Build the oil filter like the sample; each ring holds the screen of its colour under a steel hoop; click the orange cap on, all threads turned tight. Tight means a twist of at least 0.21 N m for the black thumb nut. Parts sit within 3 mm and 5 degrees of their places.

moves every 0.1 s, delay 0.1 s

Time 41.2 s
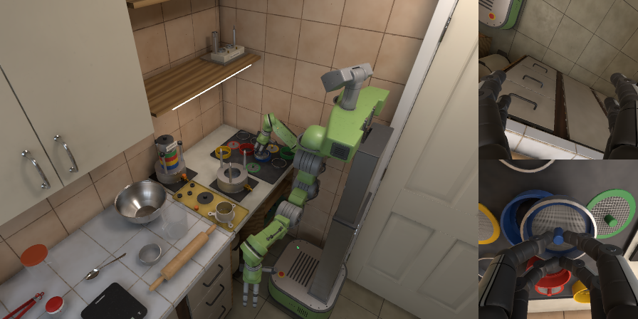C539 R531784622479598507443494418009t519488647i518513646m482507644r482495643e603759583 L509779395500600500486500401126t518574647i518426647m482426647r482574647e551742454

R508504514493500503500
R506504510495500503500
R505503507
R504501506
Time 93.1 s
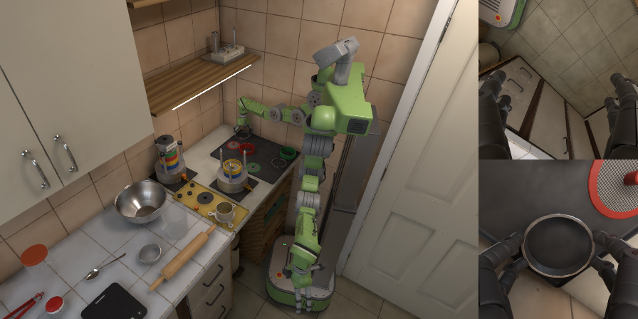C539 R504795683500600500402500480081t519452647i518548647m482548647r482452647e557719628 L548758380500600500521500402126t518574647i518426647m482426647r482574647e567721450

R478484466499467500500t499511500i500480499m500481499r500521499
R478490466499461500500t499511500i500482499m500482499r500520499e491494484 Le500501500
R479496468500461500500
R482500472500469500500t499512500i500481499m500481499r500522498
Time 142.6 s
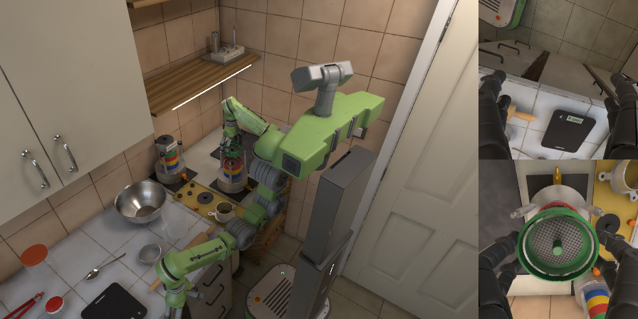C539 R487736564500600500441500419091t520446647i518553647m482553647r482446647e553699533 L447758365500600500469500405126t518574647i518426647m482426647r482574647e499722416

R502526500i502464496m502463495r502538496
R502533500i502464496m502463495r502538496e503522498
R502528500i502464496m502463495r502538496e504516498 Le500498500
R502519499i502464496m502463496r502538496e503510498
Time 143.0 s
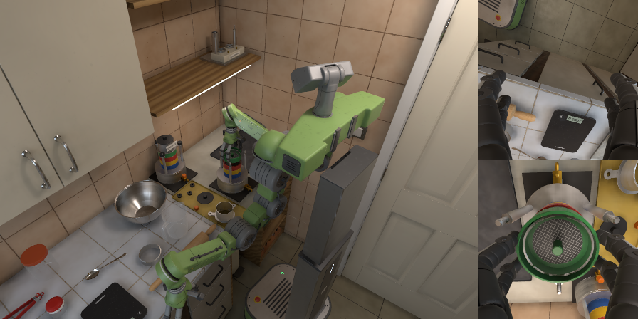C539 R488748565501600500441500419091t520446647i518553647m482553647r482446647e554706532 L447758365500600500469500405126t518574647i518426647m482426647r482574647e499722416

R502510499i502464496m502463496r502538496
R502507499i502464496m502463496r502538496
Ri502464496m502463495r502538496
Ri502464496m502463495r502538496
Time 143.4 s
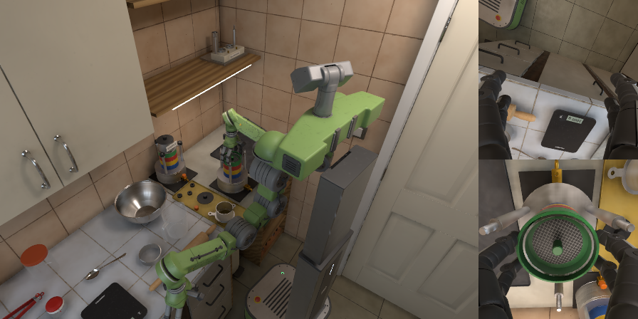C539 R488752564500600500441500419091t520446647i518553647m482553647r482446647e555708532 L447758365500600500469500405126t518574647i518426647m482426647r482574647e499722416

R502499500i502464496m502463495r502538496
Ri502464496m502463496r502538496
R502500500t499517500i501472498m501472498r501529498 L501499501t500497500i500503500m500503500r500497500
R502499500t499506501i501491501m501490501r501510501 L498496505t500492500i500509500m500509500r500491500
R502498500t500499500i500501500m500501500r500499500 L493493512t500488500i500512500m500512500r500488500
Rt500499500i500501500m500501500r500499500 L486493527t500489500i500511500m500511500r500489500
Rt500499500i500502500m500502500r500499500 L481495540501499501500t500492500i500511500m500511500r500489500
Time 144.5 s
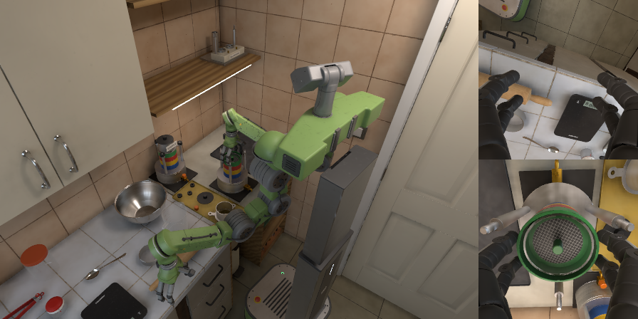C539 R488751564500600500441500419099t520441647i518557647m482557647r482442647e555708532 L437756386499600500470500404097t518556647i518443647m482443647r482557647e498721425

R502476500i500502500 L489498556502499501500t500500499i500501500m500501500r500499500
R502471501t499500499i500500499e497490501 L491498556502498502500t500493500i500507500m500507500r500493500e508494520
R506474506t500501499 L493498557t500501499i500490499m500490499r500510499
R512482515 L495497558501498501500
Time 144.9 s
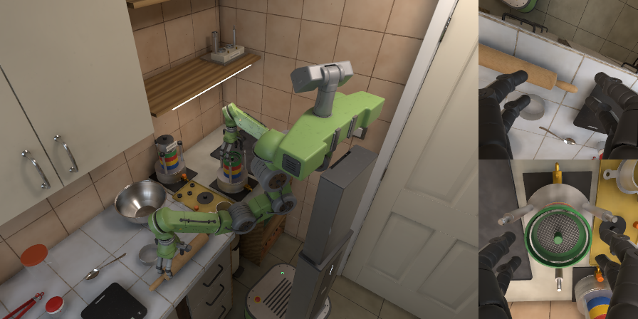C539 R488741565500600500441500419106t518438647i518561647m482561647r482439647e554703533 L431755413498600502473501404083t518552647i518453647m482453647r482547647e501720435

R522488527500501499500 L497498558
R529490536500503500500 L499497558502498501500i500497500m500497500r500503500
R534494540500504500500 L502496558
R537499540500504500500 L504496557502498500500
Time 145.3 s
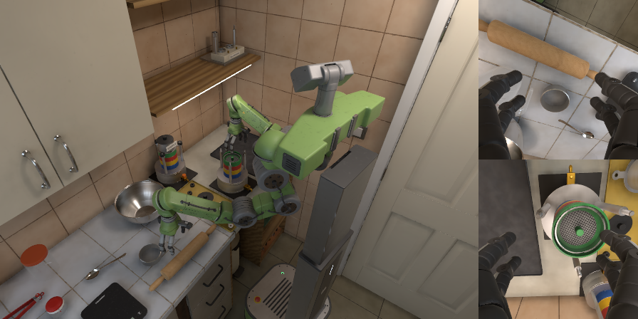C539 R497736577500600500439500421106t519439646i518561646m482561647r482439647e559699538 L429754438497600503476502403092t518554646i518446647m482446647r482554647e503721442

R540504536500505500500 L506496557501498500500
R542509532501506500500 L507497557501498501500
R544515526501506499500 L510497556501498501500
R546520519500506499500e522520500 L512497555502498500500
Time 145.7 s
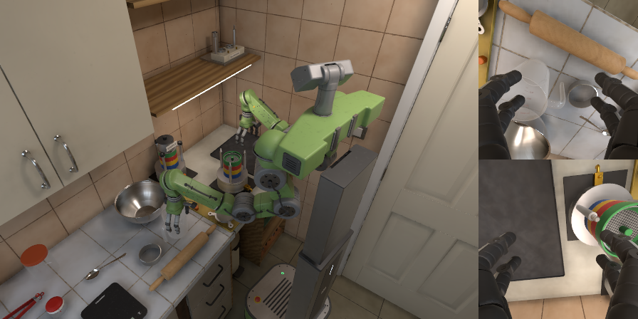C539 R511738590500600500434500425106t519439646i518561646m482561647r482439647e565701541 L431753459496600503478502403092t518554646i518446647m482446647r482554647e503722446

R547523512500506499500e523525495 L515497555502498500500e499498508
R548525505501506500500 L518499554501498500500
R547523499501506500500 L522499553500498500500
R545521495500505499500 L525500551501497499500e504497514
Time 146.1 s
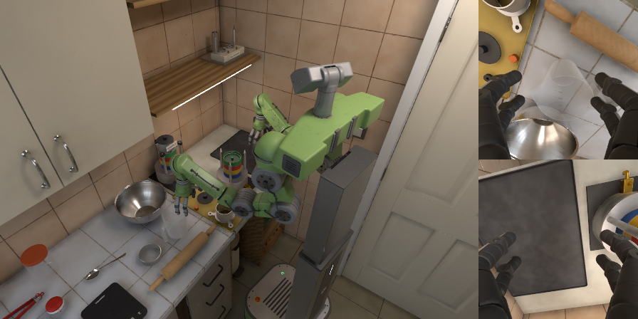C539 R530747596500600500428500431106t519439646i518561646m482561647r482439647e575710538 L437753482496600503481502402092t518554646i518446647m482446647r482554647e504721452

R537516494500503499500 L529503548501497499500e507497512
R527512495500502499500 L534506545500497499500e509501511
R516508496e505503496 L539511537500497499500e513506507
R508503498 L542515528500497499500
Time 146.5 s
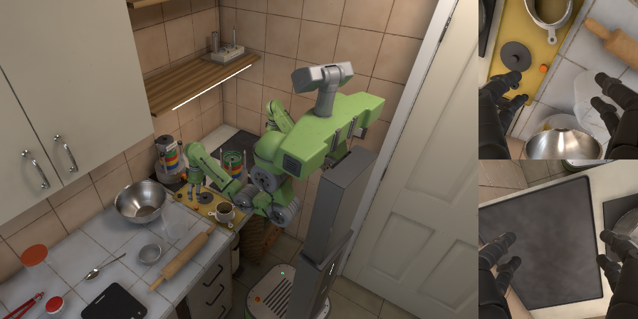C539 R546755595500600501424500435106t519439646i518561646m482561647r482439647e584717531 L449754503497600502485502401092t518554646i518446647m482446647r482554647e507721457

R504501498 L545521514500498498500e521511492
R502500499500500500500e500499500 L546527501499498498500e525512483
L542532488499498498500
L535535481
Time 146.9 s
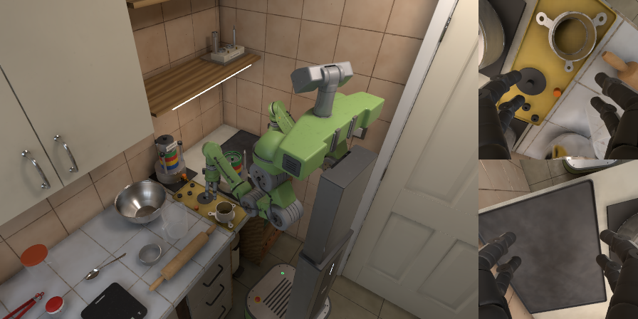C539 R548756595500600500424501435106t519439646i518561646m482561647r482439647e585717530 L467763511498600501489500401092t518554646i518446647m482446647r482554647e516725454

R500499498 L525532481500499499500e519516476
L515527485
L507518491
L502510496500500499500
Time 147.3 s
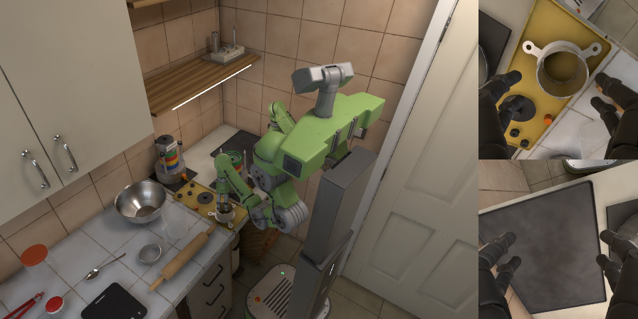C539 R548756594500600500424501435106t519439646i518561646m482561647r482439647e585717530 L479777503499600500491500400092t518554646i518446647m482446647r482554647e525733443

hold
hold
L501499499
hold
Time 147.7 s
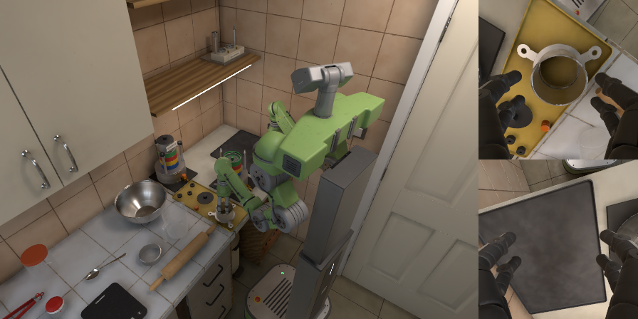C539 R548756594500600500424501435106t519439646i518561646m482561647r482439647e585717530 L479779503500600500491500400092t518554646i518446647m482446647r482554647e525734443

hold
hold
hold
L499500499
hold
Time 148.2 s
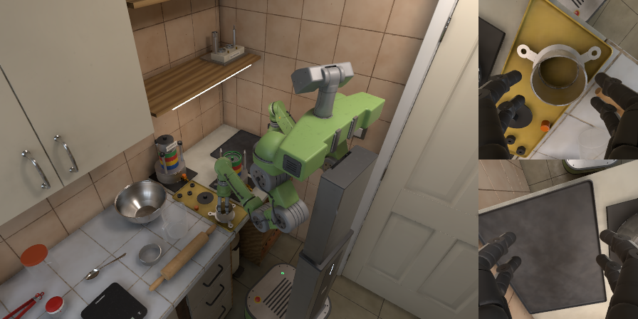C539 R548756594500600500424501435106t519439646i518561646m482561647r482439647e585717530 L479779503500600500491500400092t518554646i518446647m482446647r482554647e525734443

hold
hold
L501505499
L501512499
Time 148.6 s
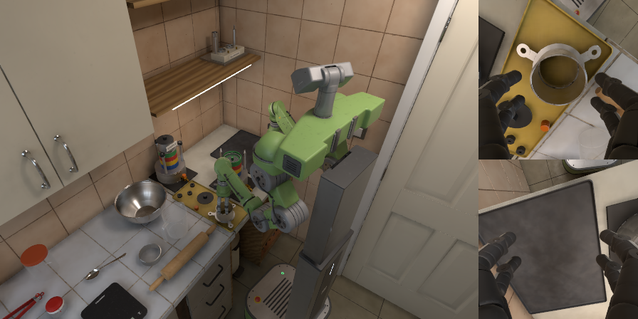C539 R548756594500600500424501435106t519439646i518561646m482561647r482439647e585716530 L479780503500600500491500400092t518554646i518446647m482446647r482554647e525734443

L501517499
L500518498t500495500i500503500m500503500r500497500
L500514499t500490500i500508500m500508500r500492500
L500508499t500488500i500512500m500512500r500488500
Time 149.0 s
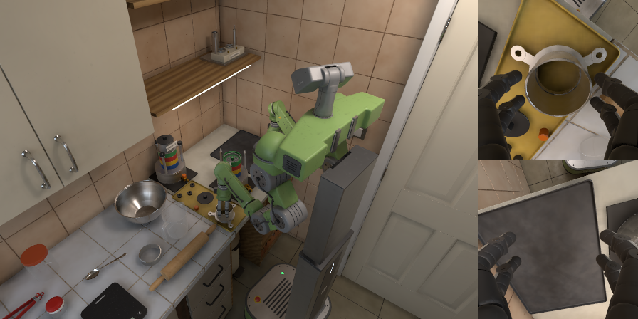C539 R548756594500600500424501435106t519439646i518561646m482561647r482439647e585717530 L479787503500600500491500400085t518549646i518448647m482448647r482552647e525737443

Lt500499500i500504500m500504500r500496500
Lt500490500i500517499m500518499r500483499
Lt500477497i500534494m500536494r500465494
Lt500469494i500545489m500547489r500454489
Lm500545489
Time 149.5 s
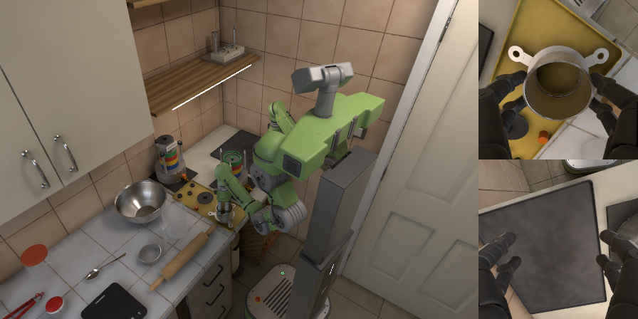C539 R548756594500600500424500435106t519439646i518561646m482561647r482439647e585717530 L479787503500600500491500400075t519546647i518454647m482453647r482547647e525737443

L501495499
L500488500
Re499506502 L495477506
L490469513501502500500
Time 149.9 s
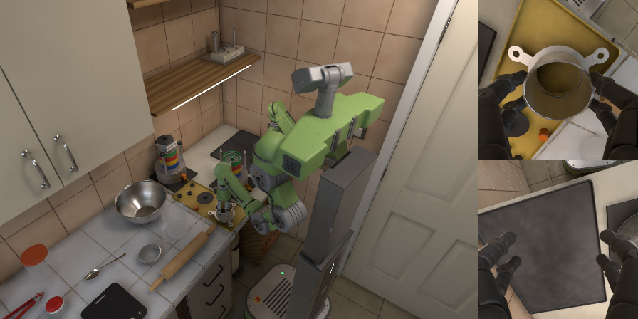C539 R548756594500600500424501435106t519439646i518561646m482561647r482439647e585717531 L478783504500600500491500400074t519545646i518455647m482454647r482546647e524736444

L483462521501504501500
L478459526500506501500
L476457528500507500500
L475457528501508500500
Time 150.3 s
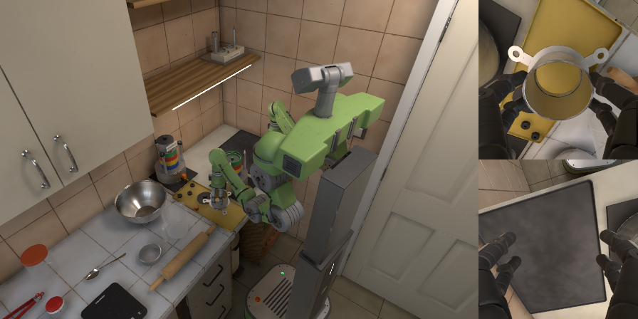C539 R548756594500600500424501435106t519439646i518561646m482561647r482439647e585718531 L470767514500600500483500401074t519545646i518455647m482454647r482546647e515727456

L476457528501509501500
L479457529501509501500
L482456530501509501500
L486456531500510501500
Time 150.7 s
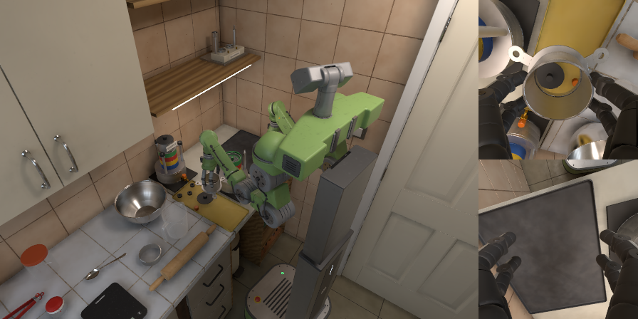C539 R548756594500600500424501435106t519439646i518561646m482561647r482439647e585718531 L461752525500600501472501404074t519545646i518455647m482454647r482546647e507717465

L493457534500511501500
L501458536501511500500
L512462537501511500500
L521468538501511500500
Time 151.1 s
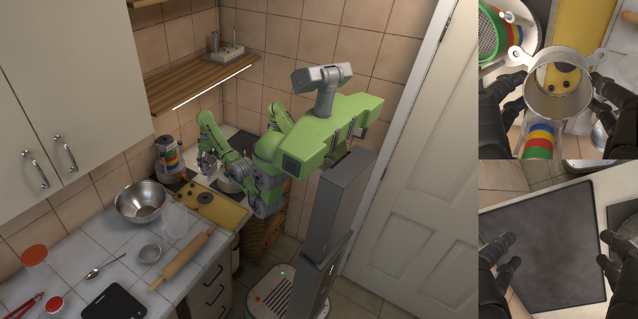C539 R548756594501600500424501435106t519439646i518561646m482561647r482439647e585718531 L460733542500600500455500411074t519545646i518455647m482454647r482546647e500698481

L532476537500510500500
L539483534500508500500
L543491531501507500500
L543497527501505500500
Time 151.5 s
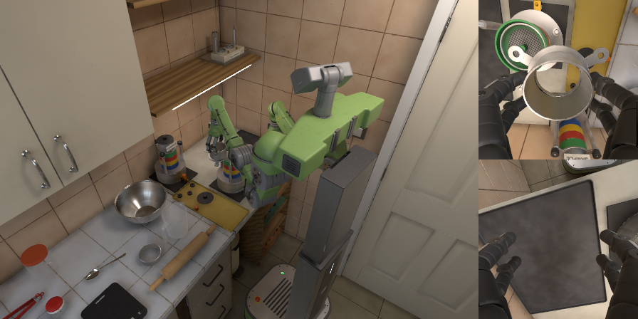C539 R548756594500600500424501435106t519439646i518561646m482561647r482439647e585718530 L472726556500600500445500416074t519545646i518455647m482454647r482546647e502692489

L537501520501503500500e514498511
L528502513501502500500e511497507
L517502506
L508502502
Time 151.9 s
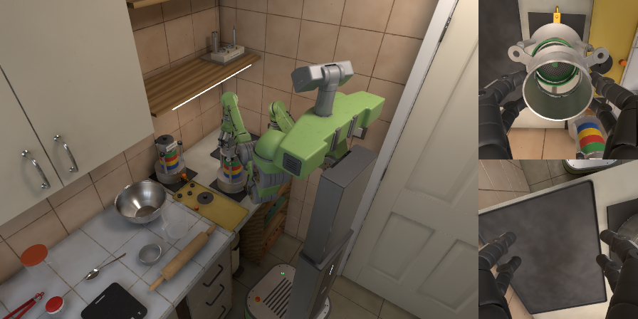C539 R549756594500600500424500435106t519439646i518561646m482561647r482439647e585718530 L487728564499600500441500419074t519545646i518455647m482454647r482546647e509691494

hold
hold
L500498498
hold
L501498498
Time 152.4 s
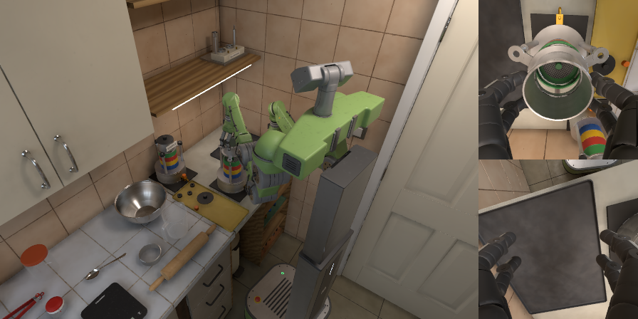C539 R548756594500600500424500435106t519439646i518561646m482561647r482439647e585718530 L488728565500600501441500419074t519545646i518455647m482454647r482546647e509692495

hold
L501498497
hold
L500498497
Li501543489m501545489r501456489
Li501543489m501545489r501456489
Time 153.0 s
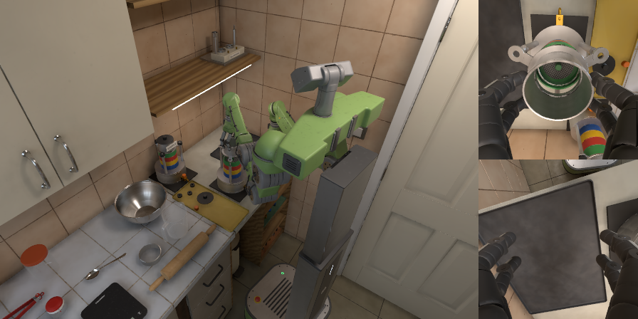C539 R548756594500600500424500435106t519439646i518561646m482561647r482439647e585718530 L488728564500600501441500419074t519545646i518455647m482454647r482546647e509692494

Li501543489m501544489r501456489
L501499498500501500500i501543489m501544489r501456489
L502501497i501543489m501544489r501456489
L502505497500501500500i501543489m501545489r501456489
L501511497500501500500i501543489m501545489r501456489
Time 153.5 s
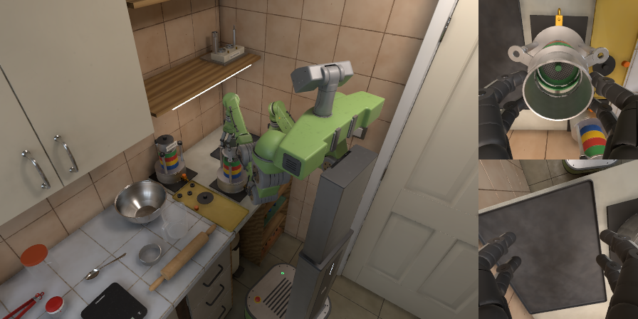C539 R548756594500600500424500435106t519439646i518561646m482561647r482439647e585718530 L488729564500600500440500420074t519545646i518455647m482454647r482546647e510693494

L501515497i502543489m502544489r502456489e500509499
L500515498i502543489m502544489r502456489e500507497
L501513498i502543489m502545489r502456489
L501508498i502543489m502545489r502456489
